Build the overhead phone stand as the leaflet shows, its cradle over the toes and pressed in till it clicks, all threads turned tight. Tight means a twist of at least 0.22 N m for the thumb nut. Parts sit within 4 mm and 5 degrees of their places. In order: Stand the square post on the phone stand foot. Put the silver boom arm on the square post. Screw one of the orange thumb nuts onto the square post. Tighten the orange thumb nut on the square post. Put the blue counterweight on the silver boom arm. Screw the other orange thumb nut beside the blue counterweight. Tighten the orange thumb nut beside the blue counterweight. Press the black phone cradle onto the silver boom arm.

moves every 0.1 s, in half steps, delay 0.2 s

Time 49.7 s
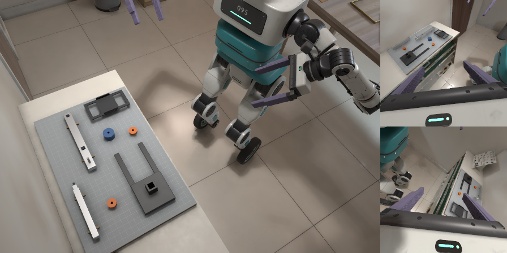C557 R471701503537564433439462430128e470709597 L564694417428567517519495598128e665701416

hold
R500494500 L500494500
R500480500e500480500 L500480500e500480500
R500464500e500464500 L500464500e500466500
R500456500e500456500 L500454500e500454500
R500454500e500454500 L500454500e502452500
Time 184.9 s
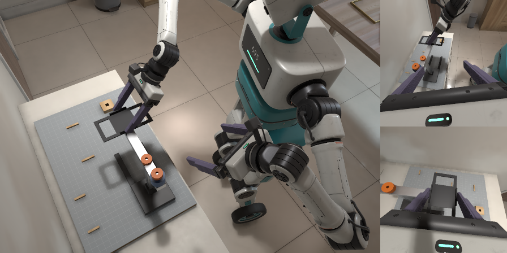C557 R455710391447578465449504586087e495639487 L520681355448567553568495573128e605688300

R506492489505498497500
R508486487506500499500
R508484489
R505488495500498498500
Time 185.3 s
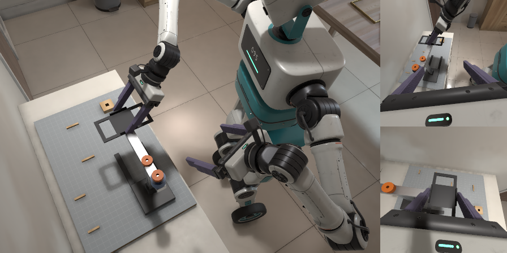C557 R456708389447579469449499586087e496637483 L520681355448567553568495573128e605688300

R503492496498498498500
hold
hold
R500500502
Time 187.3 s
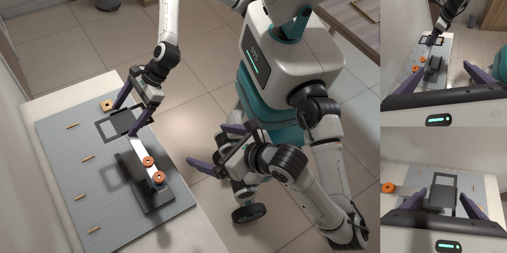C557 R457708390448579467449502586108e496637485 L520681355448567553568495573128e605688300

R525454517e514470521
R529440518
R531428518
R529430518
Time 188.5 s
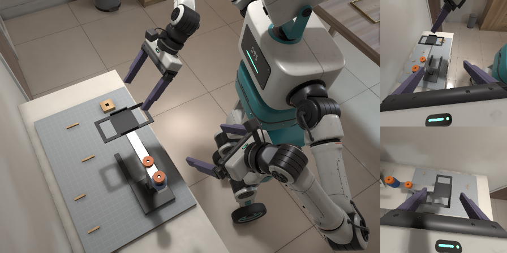C557 R468684397448579467449502586108e503625494 L520681355448567553568495573128e605688300

hold
hold
hold
hold
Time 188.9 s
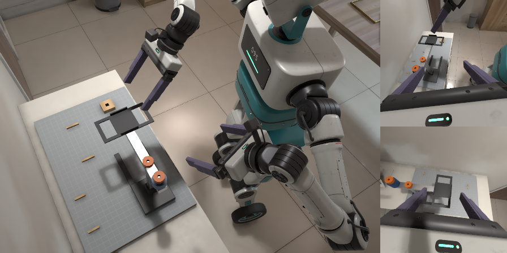C557 R468684397448579467449502586108e503625494 L520681355448567553568495573128e605688300

hold
hold
hold
hold
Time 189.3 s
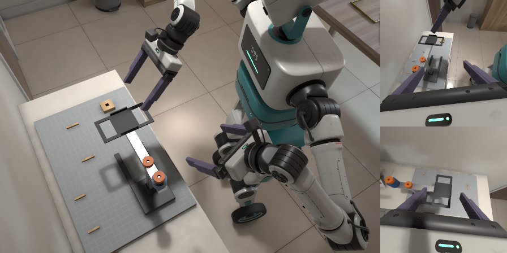C557 R468684397448579467449502586108e503625494 L520681355448567553568495573128e605688300

done
